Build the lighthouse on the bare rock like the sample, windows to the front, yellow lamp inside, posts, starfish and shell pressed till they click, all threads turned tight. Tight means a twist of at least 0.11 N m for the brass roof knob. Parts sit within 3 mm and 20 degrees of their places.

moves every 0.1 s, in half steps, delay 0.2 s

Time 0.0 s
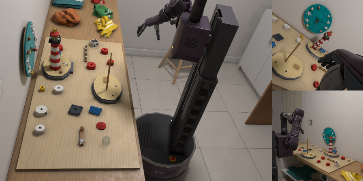C540 R542669554500600500401500510081t513490603i518589604m503590605r489590602l476588586e573606617

hold
R501500497499500498500
R501500494492504495500
R502502489481510489500
R505502482467518478500
R505498475455526467500
R503492467443534456500
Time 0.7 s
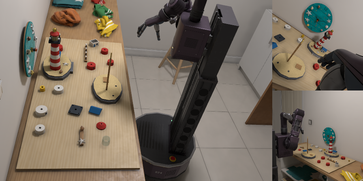C540 R542669553503600494401504513081t513490603i518589604m503590605r489590602l476588586e572606618

R499484462432546446500
R491472460423558433500e427538559
R479458464421568418500e419550567
R460446471418578403500e416562573
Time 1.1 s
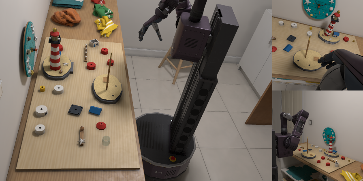C540 R544667544526582449415544529081t513490603i518589604m503590605r489590602l476588586e560611628

R434438483418588388500e420574578
R407436500421594375500e423588583
R376442525422598357500e431602588
R347460551423598345500e439614587
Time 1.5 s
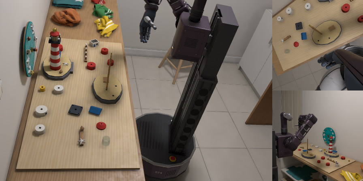C540 R534654538519521404482597517081t513490603i518589604m503590605r489590602l476588586e544625643

R322490582424596335500e452626591
R309526609424592328500e467632588
R306568638421588322500e483640587
R314610661416584323500e498642582
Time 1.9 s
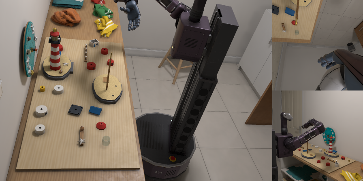C540 R500647550450485415567556451081t513490603i518589604m503590605r489590602l476588586e534648660

R328650680410586327500
R349672693405590335500
R371672698399596348500e533596555
R394652690404602369500e524564534
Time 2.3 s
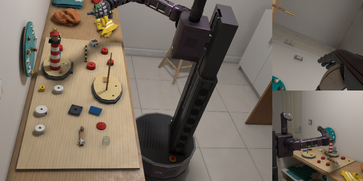C540 R463671584419535453522444420081t513490603i518589604m503590605r489590602l476588586e536674675

R420628671413604392500e517538520
R446606649428598411500e507520507
R473594627439588425500e505512504
R492586610449580435500e500506500
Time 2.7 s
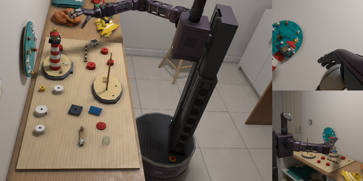C540 R444702621441573466426434486081t513490603i518589604m503590605r489590602l476588586e540684680

R509576592457572444500e500504500
R517566575467562452500e499502498
R523552557473552462500e500500500
R521538539482540471500e498504497
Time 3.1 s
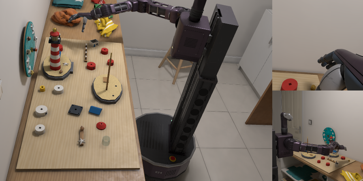C540 R443720643458584465415477547081t513490603i518589604m503590605r489590602l476588586e540685681

R517526527487528480500e499502498
R510514512492514488500
hold
hold
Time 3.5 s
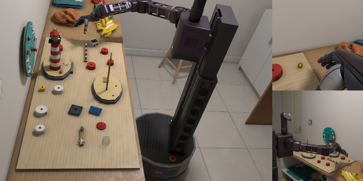C540 R447727650464586464427498568081t513490603i518589604m503590605r489590602l476588586e540686681

R502496496503500501500
hold
hold
hold
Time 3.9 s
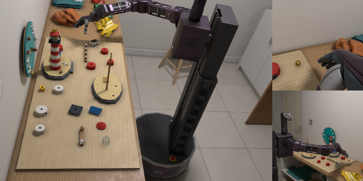C540 R447728651465587464428500570081t513490603i518589604m503590605r489590602l476588586e540686681

Ri501500500r500489501l500497502
Ri502500500m501500500r500467495l501480506
Rm502500500r501449473l505453495
Rr502457459l506449470
Rr502480461l504469461
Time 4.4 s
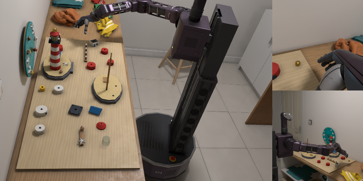C540 R447728651465587464428500570081t513490603i519589604m504590605r489575603l477581589e540686681

Rr501495482l501493471
Rl500500490
R502500499t500502501i500498501m500498500r500500497l500501496
R502504499t500505501i500492501m500495500r500501496
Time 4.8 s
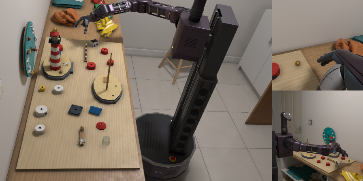C540 R447728651465587464428500570081t513489603i520589604m505590605r492533559l482533553e540686681

R502512499i500493501m500495500
R501524497t500506501i500495500m500495500
R502536496i501500500m500499500
R502538496t500518501i500493501m500492500r500500499l501500498
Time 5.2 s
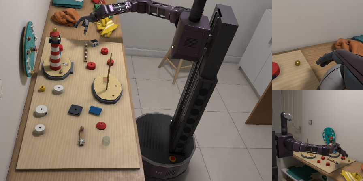C540 R447729651465587464428500570076t513494604i520582606m505585605r492534556l482533550e540687680

R502528499t500504500i500498500m500498500r500499500l501500500
R502516499t500497499i500501499m500499500r500500501
Ri500504499r500500501
hold
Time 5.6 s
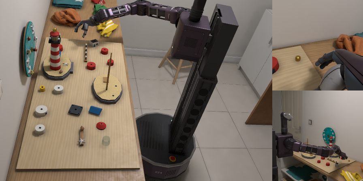C540 R447736651465587464428500570060t513506605i520577606m505580605r492534555l482533550e540690680

hold
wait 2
R502498496
R504496495
hold
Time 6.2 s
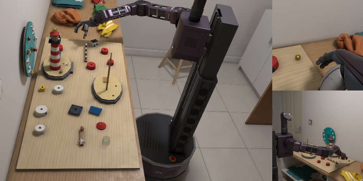C540 R447737651465587464428500570071t513498604i520581605m505581605r492534556l483533550e540690680

hold
hold
R502496499
R502488499e500486500
R501472497e500470500
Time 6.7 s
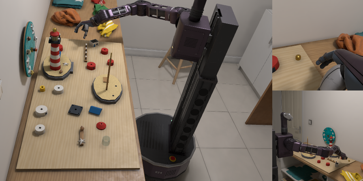C540 R448736651465587464428500570071t513498604i520581605m505581605r492534556l483533550e541690680

R501454497e500456500
R501442497e501450502
R502440499e501446502
R502444499e501448502
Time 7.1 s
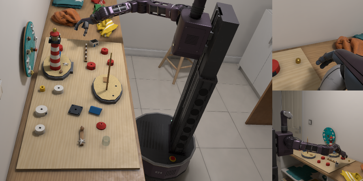C540 R447730651465587464428500570071t513498604i520581605m505581605r492534556l483533550e540685680

R503450498e501452502
R503454498e501454502
R502458499e500458500
R502464499e499462498
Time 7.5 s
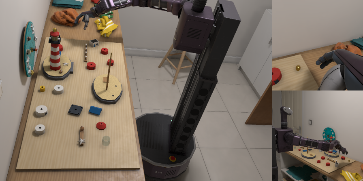C540 R448718651465587464428500570071t513498604i520581605m505581605r492534556l483533550e540673680

R501478497e501474497
hold
hold
hold
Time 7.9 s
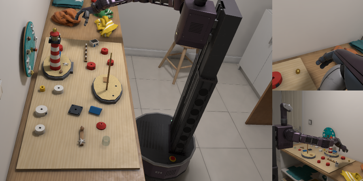C540 R447714651465587464428500570071t513498604i520581605m505581605r492534556l483533550e540667680

hold
hold
B502498503
B509491515
B520480533
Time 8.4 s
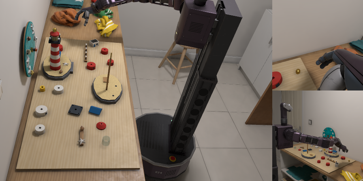C540 R447714651465587464428500570071t513498604i520581605m505581605r492534556l483533550e540668680

B529471549
B534467556
B532470552
B525476542
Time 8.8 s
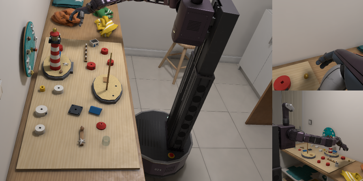C540 R437713643468587462422499563071t513498604i520581605m505581605r492534556l483533550e526668681

B514486525
hold
hold
hold
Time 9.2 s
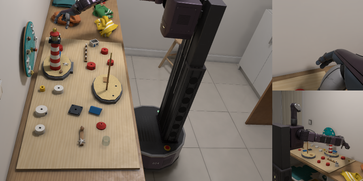C540 R420714632474587458415500553071t513498604i520581605m505581605r492534556l483533550e506667680

hold
hold
hold
hold
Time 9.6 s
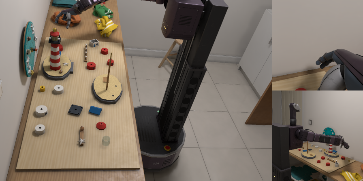C540 R422714632473587458415500553071t513498604i520581605m505581605r492534556l483533550e506668680

hold
R503510498
R502530499
R501558497
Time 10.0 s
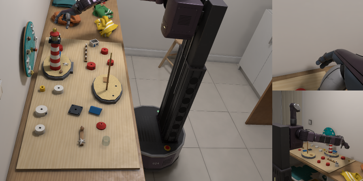C540 R422714632473587458415500553071t513498604i520581605m505581605r492534556l483533550e506668680

R502582496
R503594493
R504594495
R502572496e504534473
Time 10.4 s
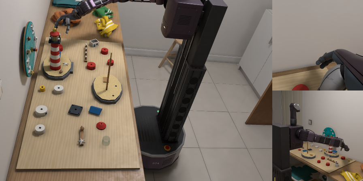C540 R421724632474587458415500553071t513498604i520581605m505581605r492534556l483533550e507673678

R503548498e500516481
R503520498e499508491
hold
R502498499
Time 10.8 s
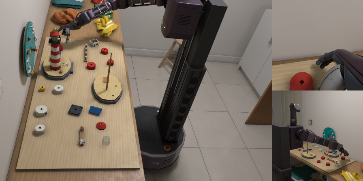C540 R422740631474587458415500553071t513498604i520581605m505581605r492534556l483533550e507681672

hold
hold
R496508491
R490518480
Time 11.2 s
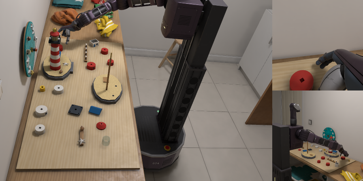C540 R422740631473587458415500553071t513498604i520581605m505581605r492534556l483533550e508681672

R483532470
R480540470t500502500i500499500
R487538480t500507501i500496501m500497500r500500499l500500499
R496530491t500502500i500497500
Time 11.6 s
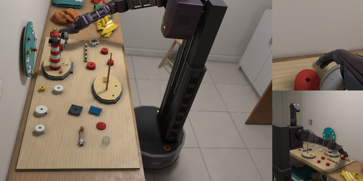C540 R418746627474587458415500553070t513498604i520581605m505581605r492534556l483533550e506684662

R501516497t500505500i500497500
Rt500499500i500500499
Ri500501500l500500501
Rt500504500i500494500m500495500
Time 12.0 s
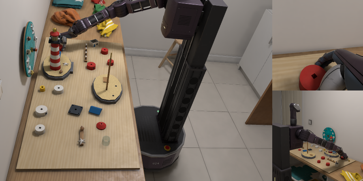C540 R418750626474587458415500553062t513503605i520577605m505578605r492534555l482533550e507686657

Rt500504500
Rm500495500
Rt500504500i500495500m500495500
Rt500499500i500499500m500495500
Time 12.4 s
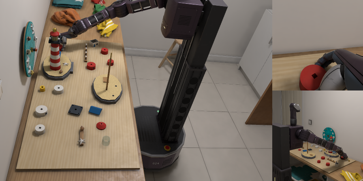C540 R418750626473587458415500553056t513505605i520572605m505573605r492534555l482533550e507686657

Rm500498500
Rt500505500i500498500l500500499
Rt500511500i500495500m500498499r500500498l500500498
Rt500514499i500494500m500496499
Rm500495499r500500497l501500498
Rt501513499i499492499m500493499l501500498
Rr500500498
Rr500500498l500500498
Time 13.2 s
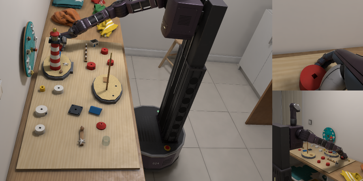C540 R418750626473587458415500553052t512506604i520571605m505571605r492534552l482533548e507686657

Ri499493500r500500498
R502492499
R502480499r500500498l500500498
R506460501
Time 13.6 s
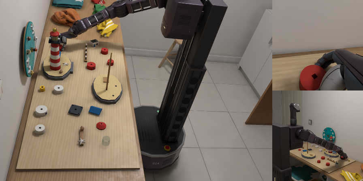C540 R418750626474587458415500553052t513506604i520570605m505571605r492533550l482533546e507686657

R512438507
R522422519500504500500e501460578
R538416537500510500500i500493500r500501499l500501499e509454594
R553414549500514500500e519456602
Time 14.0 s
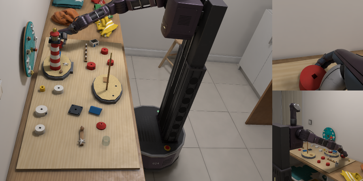C540 R419739628473587458416500554052t513506604i520570605m505571605r492533549l482533544e506681667

R559414555500514500500e525456598
R561414558499514498500
R561414558499514498500r499501499l500501499
R561416558500516500500
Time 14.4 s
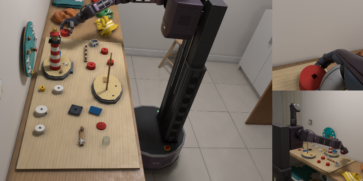C540 R428725637469587461421499561052t513506604i520570605m505571605r492534548l482534543e509675682

R561416558500516500500
R561414558500516500500
R561416558501514497500e541452557
R560414559501516497500e546440556
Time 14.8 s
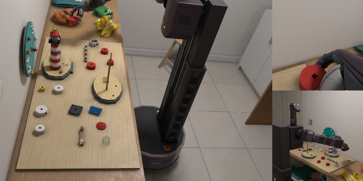C540 R441706650464586464429499570052t513506604i520570605m505571605r491535547l481535543e519665700

R561416558499516498500e545426552
R557418556500514500500
R555426552502514499500e551440538
R543438541501512497500e543442529
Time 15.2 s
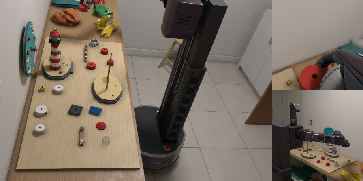C540 R451692661461586468435500576052t513506604i520570605m505571605r491535547l481535543e525656708

R530456528499508498500e530456516
R517476515e522476512
R506490506500502500500
hold
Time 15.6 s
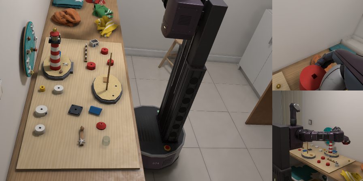C540 R459681669460586470441500580052t513506604i520570605m505571605r491535547l481535543e534645715

hold
R501498497502500499500
hold
hold
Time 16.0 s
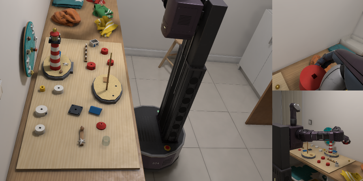C540 R459681669459586470441500581052t513506604i520570605m505571605r491535547l481535543e535644715

hold
B499504500
B497511500
R504498495 B495519500
B493527500
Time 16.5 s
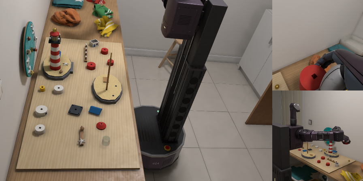C540 R459681669460587471441500581052t513506604i520570605m505571605r491535547l481535543e535644714

B491534500
B489541500
B488547500
B487552500
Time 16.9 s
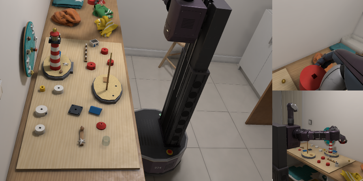C540 R464681656460587471441500581052t513506604i520570605m505571605r491535547l481535543e540644699

B485557500
B484561500
B483564500
B482567500
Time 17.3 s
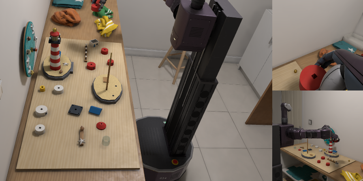C540 R473681633460587471441500581052t513506604i520570605m505571605r491535547l481535543e549644676

B482569500
Rt502513499i499493499r500501500 B482570500
B482569500
B482568500
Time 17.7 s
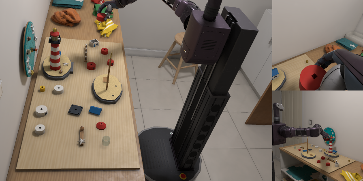C540 R482681609460587471441500581052t513506604i520570605m505571605r491535547l481535543e557644655

B483565500
B484562500
B484558500
B485555500
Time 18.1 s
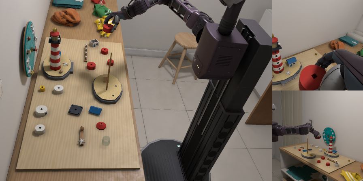C540 R495681577460587471441500581052t514506604i520570605m505571605r491536547l481535542e571644620

B487550500
B489543500
Rt500513500m500495500 B490537500
B492530500
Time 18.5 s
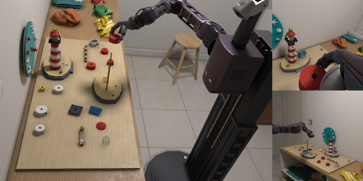C540 R503680557460587471441500581052t514506604i520570605m505571605r491536547l481535542e577644603

B494523500
B496515500
B498507500
hold
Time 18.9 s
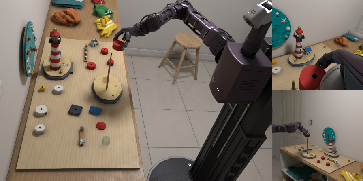C540 R508681543460587471441500581052t513506605i520570605m505571606r491536547l481535542e583644589

hold
hold
hold
Rt499513499
